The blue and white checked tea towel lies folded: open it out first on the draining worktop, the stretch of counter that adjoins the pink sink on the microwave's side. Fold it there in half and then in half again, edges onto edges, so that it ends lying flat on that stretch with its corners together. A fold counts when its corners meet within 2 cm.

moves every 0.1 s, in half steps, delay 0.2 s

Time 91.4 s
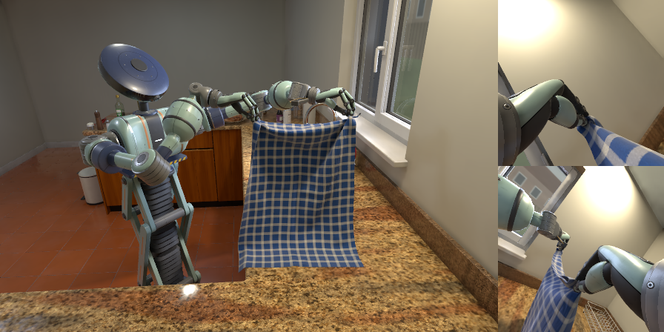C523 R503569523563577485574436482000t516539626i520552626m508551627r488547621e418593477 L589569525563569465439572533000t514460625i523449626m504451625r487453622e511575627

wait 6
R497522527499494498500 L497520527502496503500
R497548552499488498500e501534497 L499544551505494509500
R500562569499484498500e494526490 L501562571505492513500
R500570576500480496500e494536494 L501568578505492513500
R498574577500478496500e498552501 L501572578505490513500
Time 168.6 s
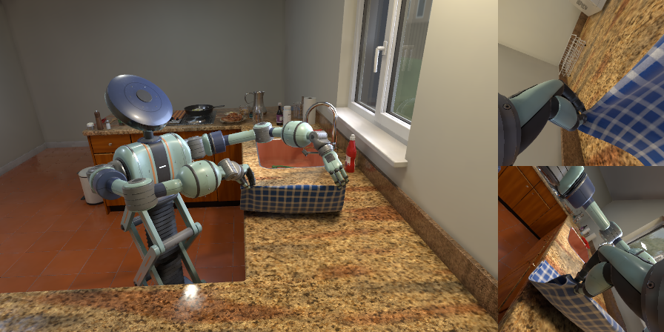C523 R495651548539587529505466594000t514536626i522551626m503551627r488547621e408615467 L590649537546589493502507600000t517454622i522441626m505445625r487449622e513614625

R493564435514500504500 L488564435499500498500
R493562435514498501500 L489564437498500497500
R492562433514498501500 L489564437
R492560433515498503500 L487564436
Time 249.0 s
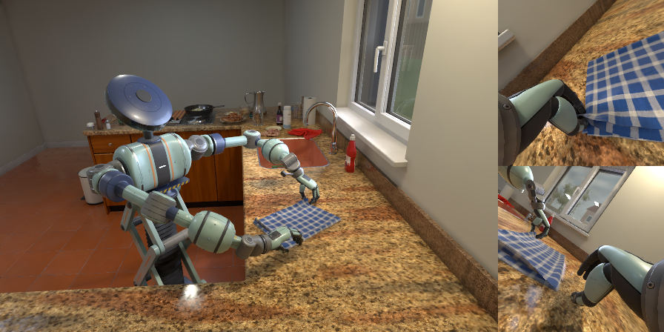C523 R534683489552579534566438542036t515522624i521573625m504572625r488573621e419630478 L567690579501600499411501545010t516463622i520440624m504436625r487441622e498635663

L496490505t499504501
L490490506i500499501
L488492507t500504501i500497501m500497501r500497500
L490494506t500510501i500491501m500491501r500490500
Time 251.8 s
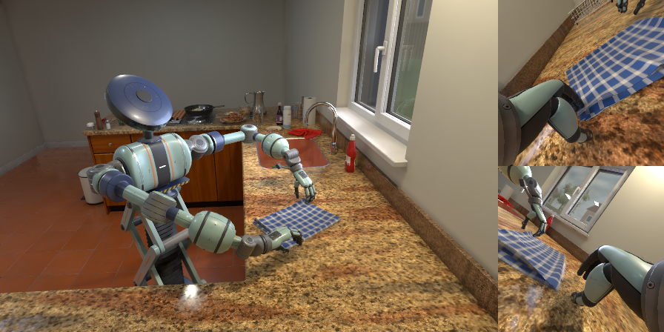C523 R534683489552579534566438542036t515522624i521573625m504572625r488573621e419630478 L560688584499600501440499580048t515485624i521422626m504422625r487421622e494629669

L486500520
L489500518i500500499
L493500511
hold
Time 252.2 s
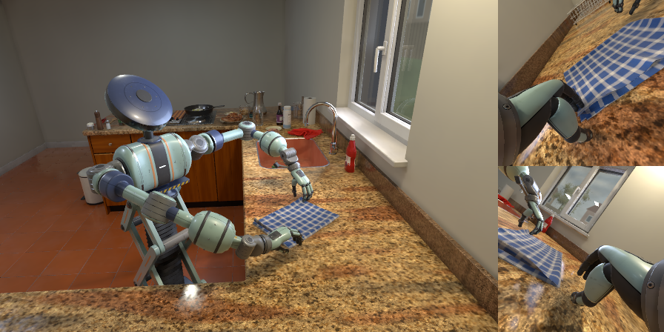C523 R534683489552579534566438542036t515522624i521573625m504572625r488573621e419630478 L557688588499600501440498580048t515485624i521422626m504422625r487421622e491625672

Li499500500
hold
L498496501
L500488500500498500500
L501478502500496500500
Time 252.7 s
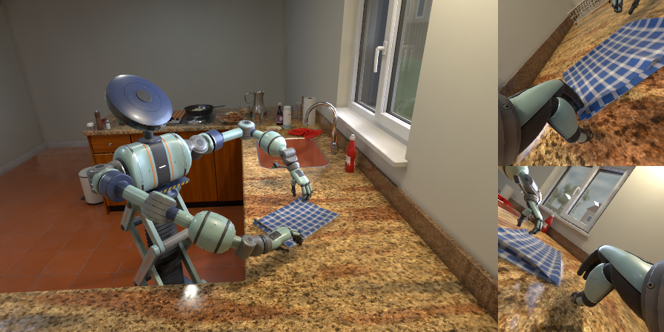C523 R534683489552579534566438542036t515522624i521573625m504572625r488573621e419630478 L557689589499600501440498580048t515485624i521421625m504422625r487421622e491624673

L494472506500494500500i501500500
L486472512500492500500
L480480518499492498500
L477492520499492498500
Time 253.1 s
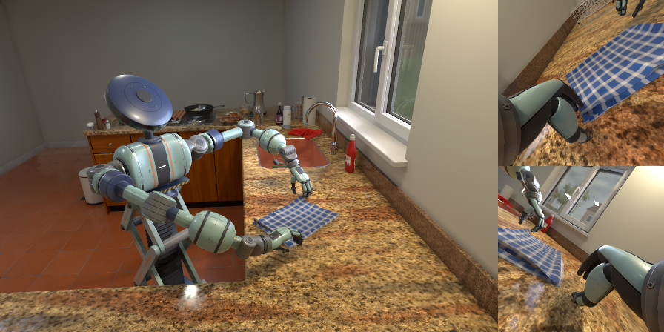C523 R534683489552579534566438542036t515522624i521573625m504572625r488573621e419630478 L557684589498600501437498578048t515485624i521422625m504422625r487421622e490624673

L480506518500492500500
L486514512
L492518509500498500500
L493516508
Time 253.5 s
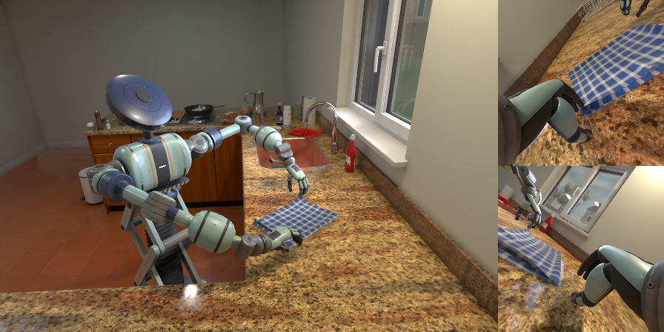C523 R534683489552579534566438542036t515522624i521573625m504572625r488573621e419630478 L553684593499600501433498574048t515485624i521422625m504422625r487421622e486619676

L492514507
L496512505
L498508504
hold
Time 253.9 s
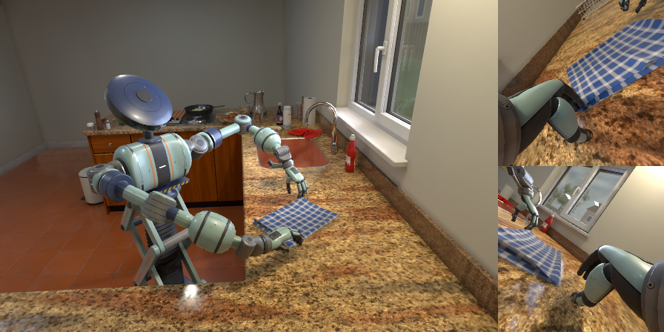C523 R534683489552579534566438542036t515522624i521573625m504572625r488573621e419630478 L552687594499600501432498574048t515485624i521422625m504422625r487421622e486618677

hold
hold
L498500501
L498504501
L499506503
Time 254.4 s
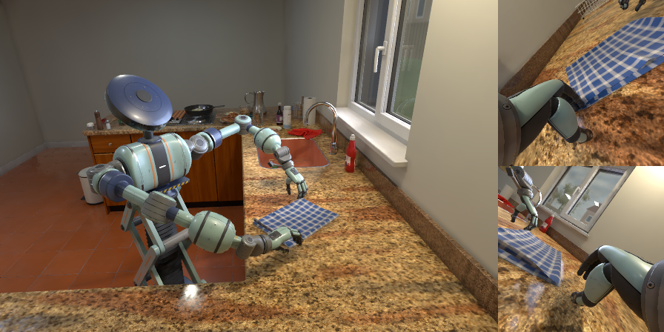C523 R534683489552579534566438542036t515522624i521573625m504572625r488573621e419630478 L552688594499600501432498574048t515485624i521422625m504422625r487421622e486618677

L499506503
hold
L498504501
hold
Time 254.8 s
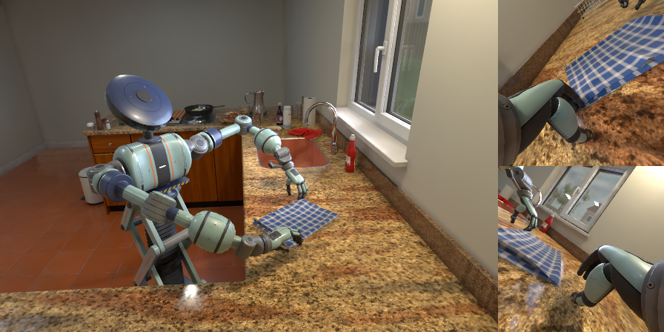C523 R534683489552579534566438542036t515522624i521573625m504572625r488573621e419630478 L552689593499600501432498574048t515485624i521422625m504422625r487421622e486618676

Li499499501
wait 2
L498504504
R483496510499498505500e505518513
R466488522496496514500e493490492 Li500498500
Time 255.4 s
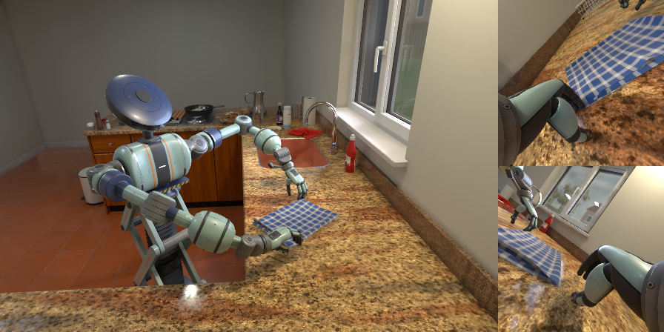C523 R534683489552579534566438542036t515522624i521573625m504572625r488573621e419630478 L552689593499600501432499574047t515485624i521423626m504422625r487421622e486618676

R449480536491494521500e484464479 Li500497500
R436474550488490528500e483442487
R434476563488490532500e494438501 Li501497500
R438488577488490532500e507448517
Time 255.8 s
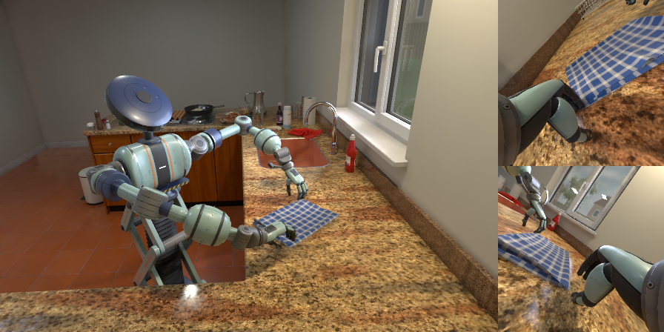C523 R528681493543584532570446547036t515522624i521573625m504572625r488573621e414623473 L552689593499600500432499574047t515485624i520423625m504422625r487421622e486619676

R447498588487490530500e518458531
R453502596487490530500e526466542
R456506601487490530500e534474552 Li500498501
R459508602488490528500e536482555
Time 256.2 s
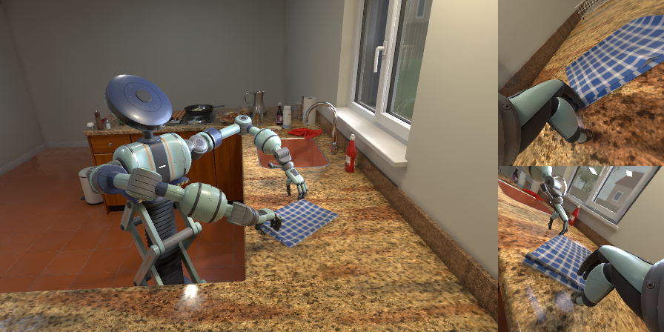C523 R514678508521595525576468557036t515522624i521573625m504572625r488573621e411606473 L552689593499600501432499574048t515485624i521422625m504422625r487421622e486618676

R461506593489492525500e534490552
R467504579490494522500e530500545 L498504504
R476504555493496516500e524510530
R489502525 Li500498500
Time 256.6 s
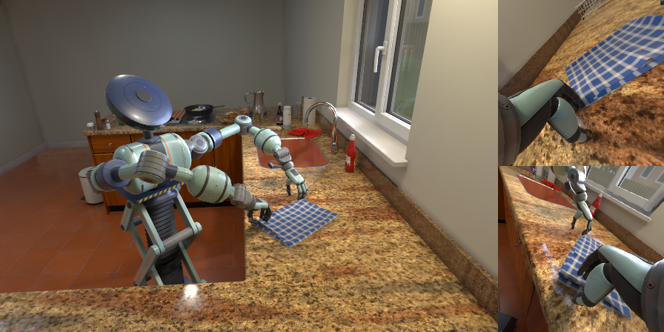C523 R504680529499599516576490564036t515522624i521573625m504572625r488573621e416596484 L552689593499600501432499574048t515485624i521422626m504422625r487421622e486618676

R497498506
hold
hold
hold
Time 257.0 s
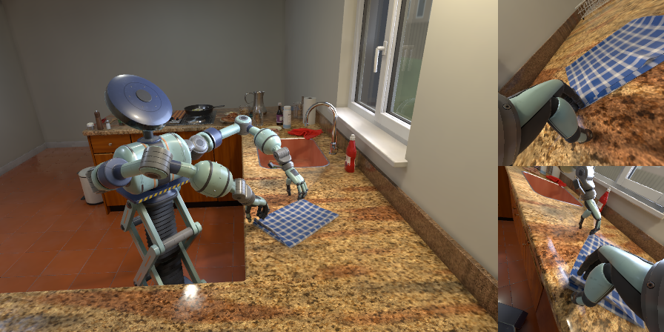C523 R501681536492599513575498566036t515522624i521573625m504572625r488573621e418594489 L552689593499600500432499574048t515485624i521422626m504422625r487421622e486618676

hold
R499496505 Li500498500
hold
hold
hold
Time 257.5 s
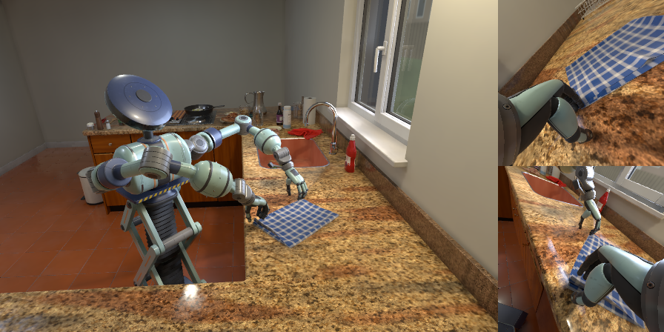C523 R501681536492599513575497566036t515522624i521573625m504572625r488573621e418594489 L552689593499600501432499574048t515485624i521421626m504422625r487421622e486618676

R500504504
R499512505
R494518501e510542485 Li500499500
R491518496e506544478
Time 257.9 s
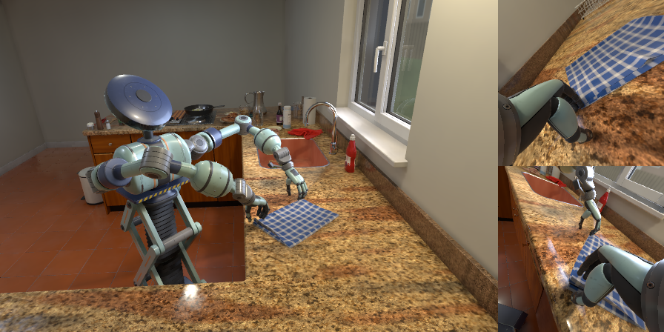C523 R501682537492599513575497566036t515522624i521573625m504572625r488573621e419594489 L552689593499600501432499574048t515485624i521421625m504422625r487421622e486618676

R490516494e505540481
R490516494e504536484
R491516496e504538484
R492514498e505538485
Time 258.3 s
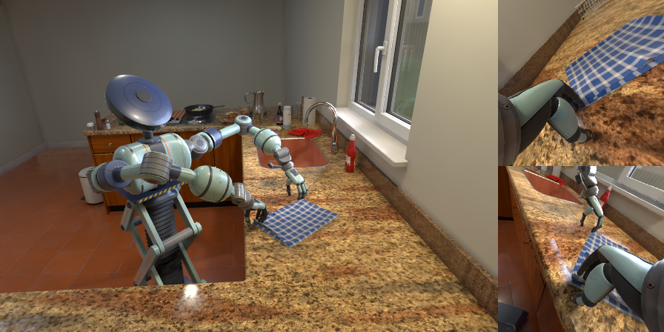C523 R499686536492599513575497566036t515522624i521573625m504572625r488573621e418598486 L552689593499600501432499574048t515485624i521422625m504422625r487421622e486618676

hold
R497502502
hold
hold
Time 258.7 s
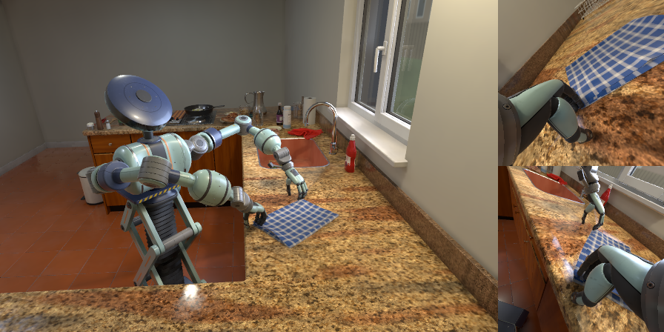C523 R498688535492599513575497566036t515522624i521573625m504573625r488573621e418600484 L552689593499600501432499574048t515485624i521421625m504422625r487421622e486619676

hold
hold
R498500501
hold
R498500501
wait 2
Li500499501
R498500504
R498502504
R498504504 Li500499500
R498506504
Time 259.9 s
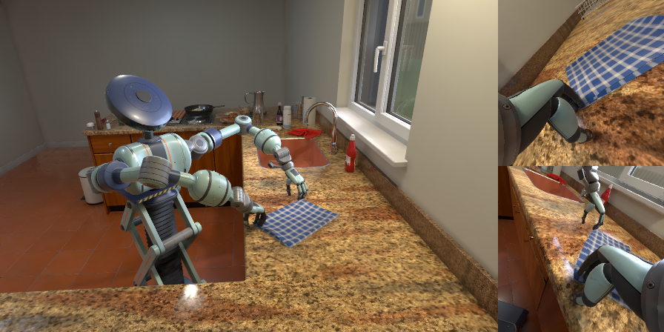C523 R498689535492599513575497566036t515522624i521573625m504573625r488573621e418601484 L552689593499600501432499574048t515485624i521422626m504422625r487421622e486618676

hold
R497502502
hold
hold
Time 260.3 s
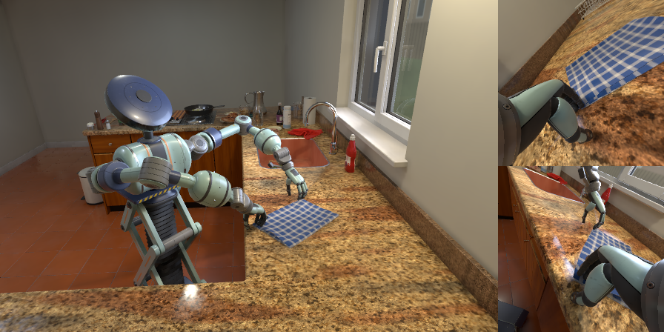C523 R498689535492599513575497566036t515522624i521573625m504572625r488573621e418601484 L552689593499600501432499574048t515485624i521422626m504422625r487421622e486618676

Rm500500501
hold
R497504502
hold
Rm500501501
R497506502499498503500
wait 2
R498488504
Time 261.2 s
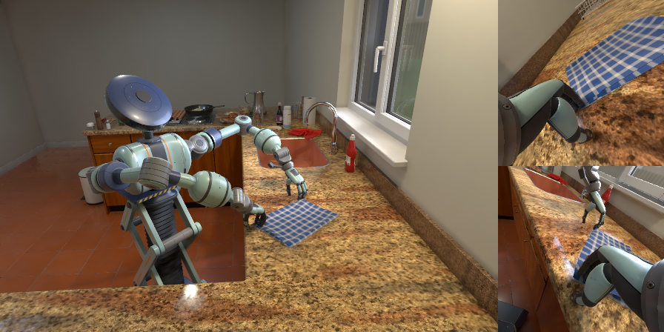C523 R498689535492599513575497566036t515521624i521573625m504572625r488573621e418601484 L552689593499600501432499574048t515485624i521421626m504422625r487421622e486619676

R499470503e500516491
R510460497e499524487
R523460484e505536488
R544472468m500499499e517564493
